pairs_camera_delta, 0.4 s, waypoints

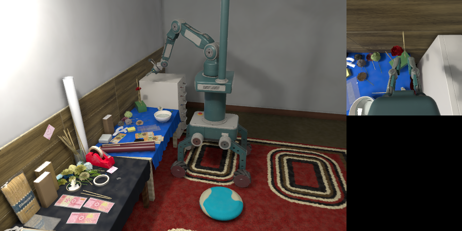R -230 -372 2337, -77 46 44, 24 -44 87, 14. Base. Camera 1034, -4 -90 -44

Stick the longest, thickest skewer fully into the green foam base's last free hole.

done
